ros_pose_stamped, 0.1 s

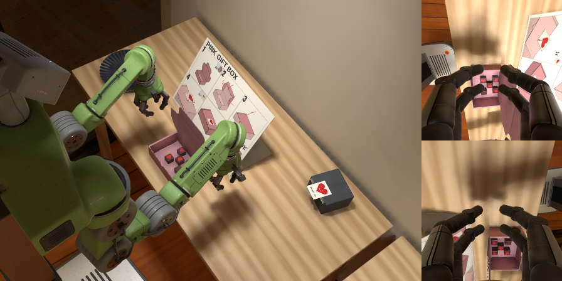R 514 -159 151, 0 -1 -100, -99 10 0, 26, tips 18 -21 147, 18 21 147, -18 21 147, -18 -21 147. L 498 189 203, 14 -2 -99, 98 -12 14, 25, tips 18 21 147, 18 -21 147, -18 -20 146, -18 20 147. Base. Camera -91 -674 1547, 40 39 -83, 75 -66 5
right_pose: {position: {x: 0.5144, y: -0.1595, z: 0.1514}, orientation: {x: 0.670, y: -0.742, z: 0.002, w: 0.004}}
right_gripper: {position: 0.0259}
right_thumb: {thumb_x: 0.0184, thumb_y: -0.0214, thumb_z: 0.1466}
right_index: {index_x: 0.0184, index_y: 0.0205, index_z: 0.1467}
right_middle: {middle_x: -0.0184, middle_y: 0.0210, middle_z: 0.1467}
right_ring: {ring_x: -0.0184, ring_y: -0.0210, ring_z: 0.1467}
left_pose: {position: {x: 0.4980, y: 0.1886, z: 0.2030}, orientation: {x: 0.745, y: 0.663, z: 0.046, w: 0.052}}
left_gripper: {position: 0.0254}
left_thumb: {thumb_x: 0.0184, thumb_y: 0.0207, thumb_z: 0.1466}
left_index: {index_x: 0.0184, index_y: -0.0207, index_z: 0.1467}
left_middle: {middle_x: -0.0184, middle_y: -0.0201, middle_z: 0.1464}
left_ring: {ring_x: -0.0184, ring_y: 0.0201, ring_z: 0.1465}
base: {forward: 0.0000, left: 0.0000, turn_left: 0.000}

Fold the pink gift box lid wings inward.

right_pose: {position: {x: 0.5260, y: -0.1343, z: 0.1527}, orientation: {x: 0.665, y: -0.747, z: 0.001, w: -0.001}}
right_gripper: {position: 0.0257}
right_thumb: {thumb_x: 0.0184, thumb_y: -0.0215, thumb_z: 0.1466}
right_index: {index_x: 0.0184, index_y: 0.0208, index_z: 0.1468}
right_middle: {middle_x: -0.0184, middle_y: 0.0213, middle_z: 0.1468}
right_ring: {ring_x: -0.0184, ring_y: -0.0213, ring_z: 0.1468}
left_pose: {position: {x: 0.4981, y: 0.1887, z: 0.2029}, orientation: {x: 0.745, y: 0.663, z: 0.046, w: 0.052}}
left_gripper: {position: 0.0260}
left_thumb: {thumb_x: 0.0184, thumb_y: 0.0211, thumb_z: 0.1465}
left_index: {index_x: 0.0184, index_y: -0.0213, index_z: 0.1462}
left_middle: {middle_x: -0.0184, middle_y: -0.0206, middle_z: 0.1466}
left_ring: {ring_x: -0.0184, ring_y: 0.0208, ring_z: 0.1467}
base: {forward: 0.0000, left: -0.0001, turn_left: 0.000}
